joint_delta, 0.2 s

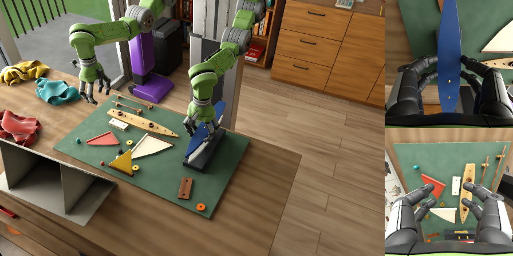R joints 5 -2 62 46 130 135 -56, 542 -236 181, 0 0 -100, -100 -1 0, 54, tips 18 -35 147, 18 35 146, -18 35 147, -18 -35 146. L joints 1 -10 64 48 47 -129 135, 513 205 144, -2 -1 -100, -1 -100 1, 40, tips 18 28 146, 18 -28 146, -18 -30 146, -18 31 146. Torso joints 818. Base. Camera 1243 534 935, -65 -32 -69, -45 89 1

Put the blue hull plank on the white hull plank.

R500500500500500500500501t500500500i500499500m500500500r500500501 L501505483499488518487485t500478492i500531488m500535487r500464487 B500500500
